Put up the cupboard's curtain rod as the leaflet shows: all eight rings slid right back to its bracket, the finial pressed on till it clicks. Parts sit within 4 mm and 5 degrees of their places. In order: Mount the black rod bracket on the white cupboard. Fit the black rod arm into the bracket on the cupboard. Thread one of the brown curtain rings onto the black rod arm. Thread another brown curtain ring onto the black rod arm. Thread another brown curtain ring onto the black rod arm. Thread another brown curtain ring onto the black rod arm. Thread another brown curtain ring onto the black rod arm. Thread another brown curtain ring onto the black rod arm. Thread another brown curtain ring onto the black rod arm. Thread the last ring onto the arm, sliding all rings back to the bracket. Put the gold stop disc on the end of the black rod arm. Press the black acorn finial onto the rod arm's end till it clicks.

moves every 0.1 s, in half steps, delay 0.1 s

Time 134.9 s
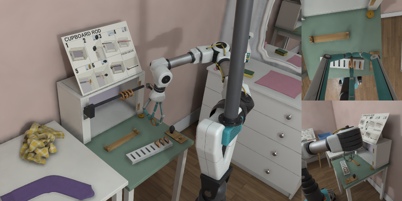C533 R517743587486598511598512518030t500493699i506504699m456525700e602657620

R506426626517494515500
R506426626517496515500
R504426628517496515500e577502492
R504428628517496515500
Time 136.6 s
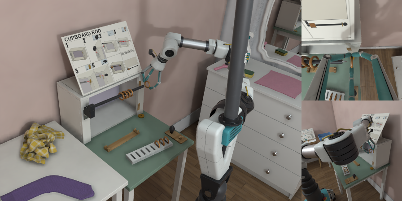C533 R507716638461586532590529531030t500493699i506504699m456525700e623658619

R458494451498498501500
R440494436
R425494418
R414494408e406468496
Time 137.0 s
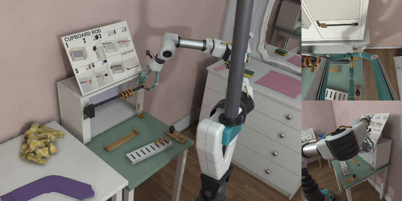C533 R501716632461586531590530532030t500493699i506504699m456525700e618655619

R420498414
R435500428
R462502454
hold
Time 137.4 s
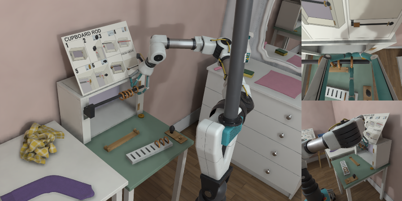C533 R489716619461587531590529532030t500493699i506504699m456525700e603650618

hold
hold
hold
Rt500500501i499499500m491505500
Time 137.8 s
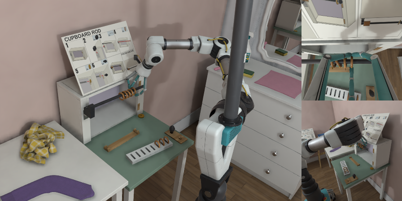C533 R487716617461586531590529532030t500493699i506504699m456525700e600650617

hold
Ri499498500m491505500
Ri500499500m496503500
Rm499501500
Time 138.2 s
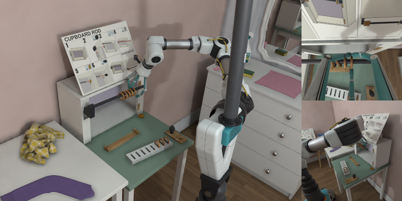C533 R486716617461586531590530532036t500493700i505503700m448529700e601650617

Rt500500499i500501500m501500500
hold
hold
hold
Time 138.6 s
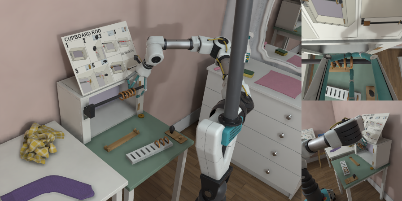C533 R487716617461586531590530532037t500493699i505503700m447530700e601650617

hold
hold
R506478491497500499500
R514458486495502496500
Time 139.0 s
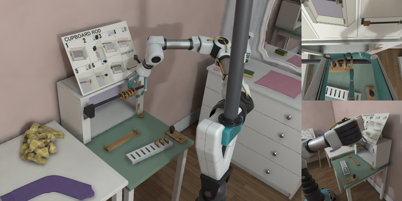C533 R487716617461586531590530532037t500493699i505504700m447530700e601650617

R534444468493504493500
R551446451488504489500
R565474432486504486500e524486496
R571508423484506484500e521494498
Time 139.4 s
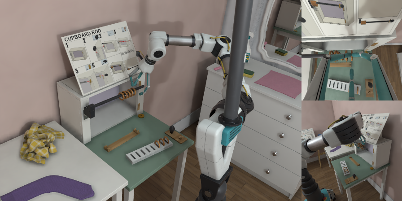C533 R492709612464589528592528529037t500493699i505504700m447530700e602648617

R566546419483506482500
R559576419483506482500
R553594421483506482500
R548602422485506481500
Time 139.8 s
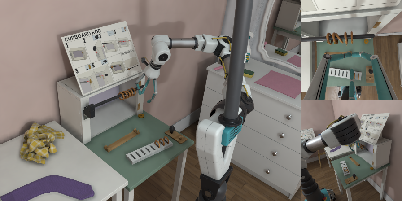C533 R503716599473594521595522524037t500493699i505504700m447530700e605647617

R548604422485506481500
R546606421485506481500e480530509
R547608423483506482500
R547608423484506484500
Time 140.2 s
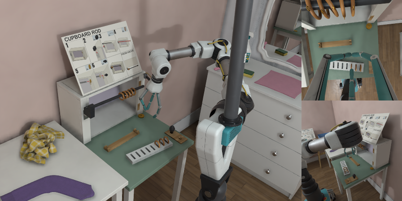C533 R511734587483598514597514519037t500493699i505504700m447530700e601652618

R546608425483508482500
R545606431486506483500
R540604442485506481500e470548506
R534596453486506483500e475546505
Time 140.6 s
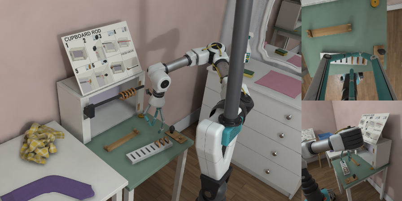C533 R519751575493600506599506515037t500493699i505504700m447530700e596658619

R523568470
hold
hold
R502502496499500498500
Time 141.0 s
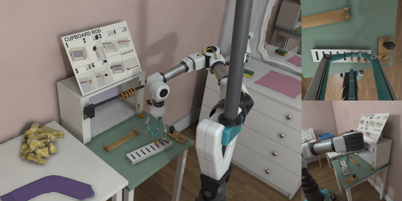C533 R523762571499600501599501512037t500493699i505504700m447530700e592664620

hold
hold
R497516499
R497534502
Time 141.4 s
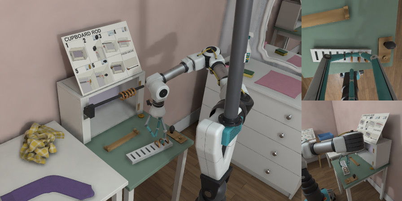C533 R523762571500600500599500512037t500493699i505504700m447530700e592664620

R497550502499498498500
R498552501
R502540496
R504526492
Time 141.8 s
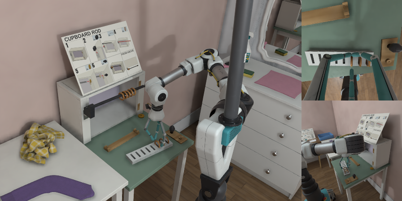C533 R523770571501600500599499513037t500493699i505504700m447530700e590668620

hold
R503504493
hold
hold
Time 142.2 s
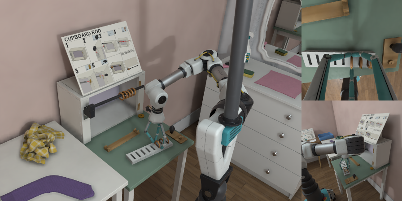C533 R523772571501600500599499513037t500493699i505504700m447530700e590670620

hold
Rm509495500
hold
Ri500499499m508496500
